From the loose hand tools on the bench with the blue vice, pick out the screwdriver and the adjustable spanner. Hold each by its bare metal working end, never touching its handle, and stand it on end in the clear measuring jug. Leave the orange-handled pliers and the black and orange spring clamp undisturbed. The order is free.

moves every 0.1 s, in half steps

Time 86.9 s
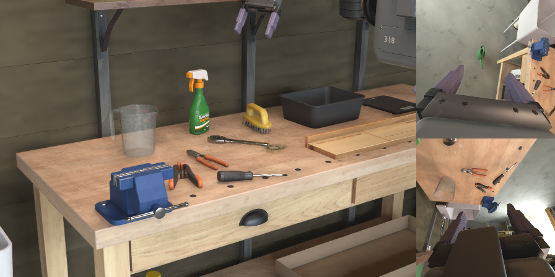C518 R534569716466582454585505447094e619534787 L608574527444581483446480582094e719524529

hold
B500505500
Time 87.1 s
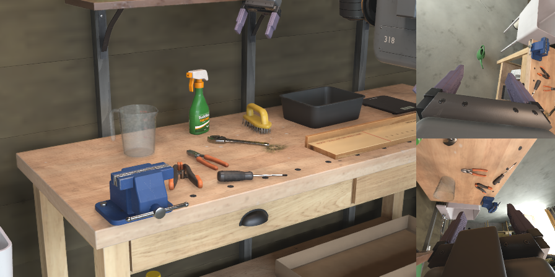C518 R534569716466582454585505447094e619534787 L608574527444581483446480582094e719524529

B500518500
B500534501
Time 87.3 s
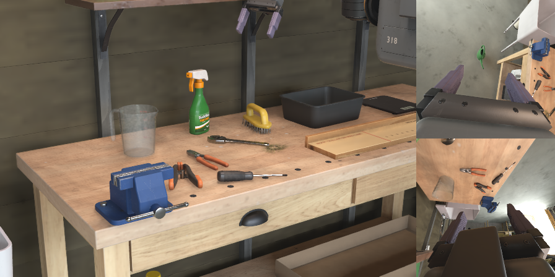C518 R537569713466582454585505447094e620534784 L610575524444581483446480582094e721523526

B500545501
B500547501
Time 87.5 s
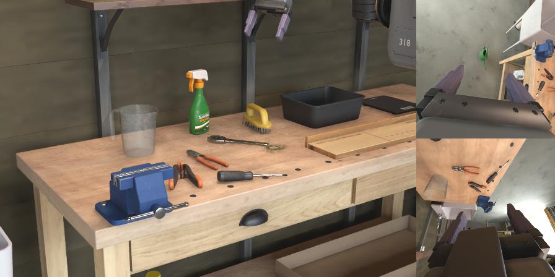C518 R543569702467582453585505448094e625534776 L616574514444581483445480581094e726523518

B500539500
B500525500
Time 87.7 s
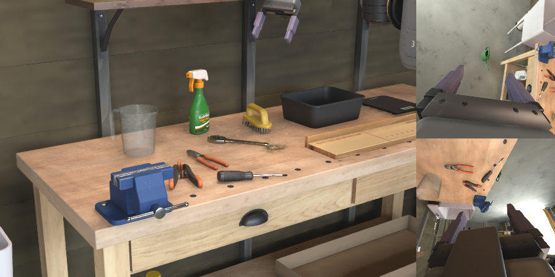C518 R547570695467582453585505448094e630534768 L621574506444581483446480582094e731523510

hold
hold
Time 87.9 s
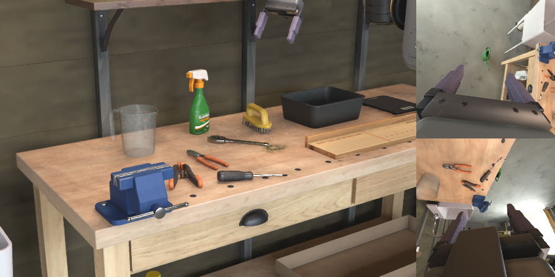C518 R548569694466582454585505448094e632534766 L621574506444581483446480582094e733524508

hold
hold
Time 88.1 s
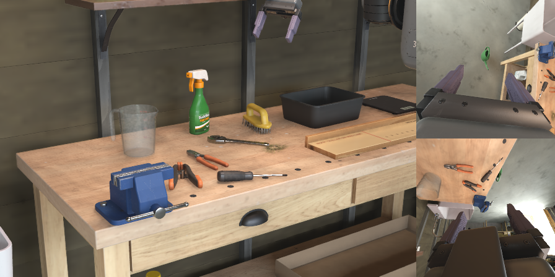C518 R547569695466582454585505448094e631534766 L621574507444581483446480581094e732524508

hold
hold
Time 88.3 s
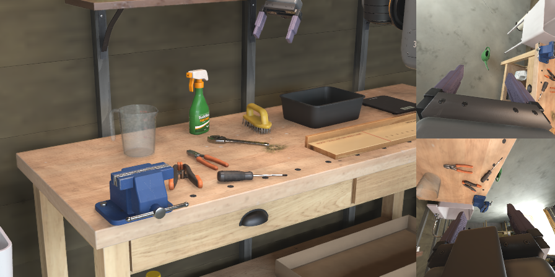C518 R547569695466582454585505448094e631534766 L621574507444581483446480581094e732524508

R493508497501502498500
R484518492503504495500
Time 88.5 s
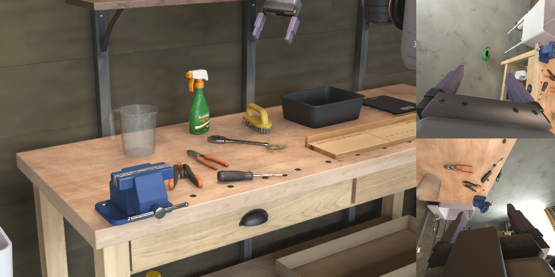C518 R546571695467583454585504447094e630533766 L621574507444581483446480581094e732524508

R469532485503506490500
R459546478503510488500
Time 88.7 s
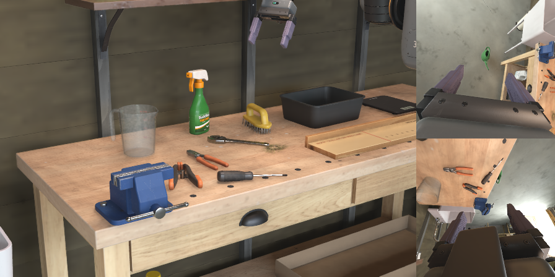C518 R542575693469584456583501445094e625532766 L621574507444581483446480581094e732523508

R455562469505514485500
R453576464506518483460
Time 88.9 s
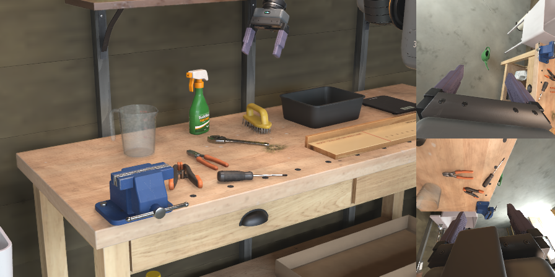C518 R537582689472587459580497440094e615531766 L621574507444581483446480581094e732523508

R458584458508520484460
R466588455510522485460
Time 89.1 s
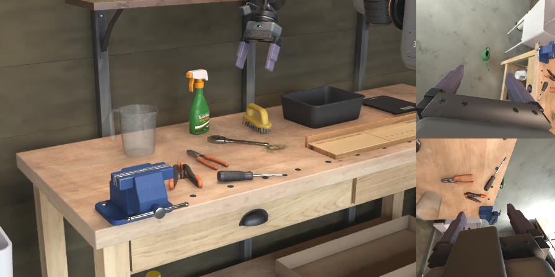C518 R533592684475590464575494434089e603531764 L621574507444581483446480581094e732523508

R476590453509524486500
R486592451507524490460
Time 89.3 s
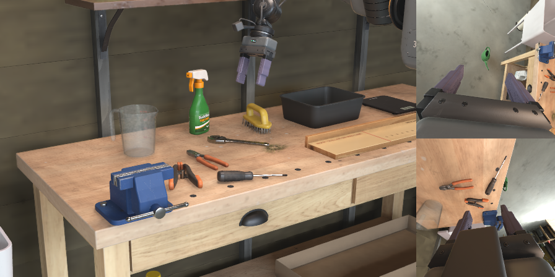C518 R530602679477592469568493427060e591533761 L621574506444581483446480581094e732523508

R496592452506524492465
R505590452507524495500
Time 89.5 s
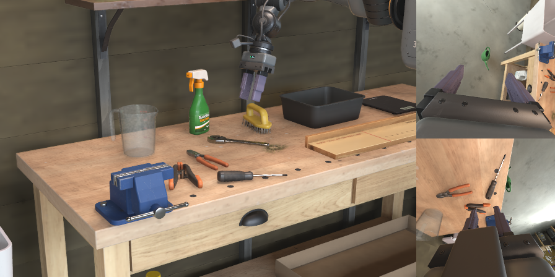C518 R530610675477593473562492422038e582536757 L621574506444581483445480581094e732523508

R514590451506524496500
R522590453507526499500
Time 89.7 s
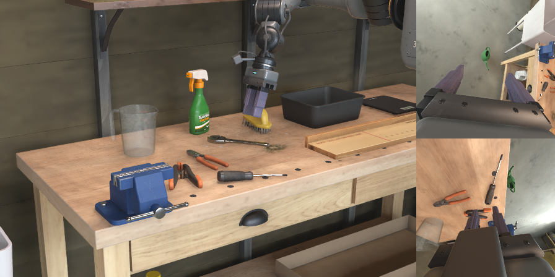C518 R531620670476594477555494417032e574541752 L621574506444581483445480581094e732523508

R533586458506528501500
R541584460505528504500
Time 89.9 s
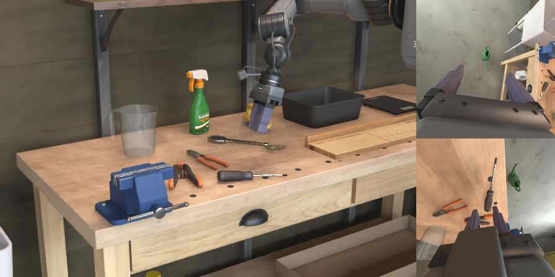C518 R536632664473595483543496410032e567547747 L621574506444581483445480581094e732523508

R551578467503528508500
R559570473501530512500e459556447
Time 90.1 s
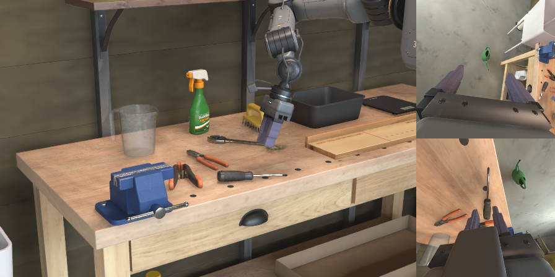C518 R542641660469594487533498406032e562554742 L621574506444581483446480581094e732523508

R556554485500528513500
R547534494498522513500
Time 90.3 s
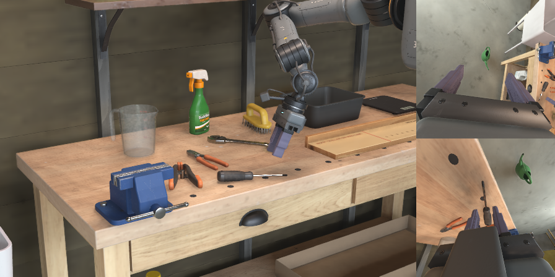C518 R548646659463592491524500403032e558560736 L621574506444581483445480581094e732524508

R534520503499514511500
R522510506501508507500
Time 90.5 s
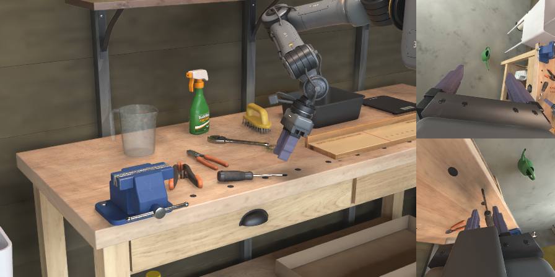C518 R552648659459591492519500402032e557563733 L621574506444581483446480581094e732524508

R510504503500504504500
R502502501499502502500
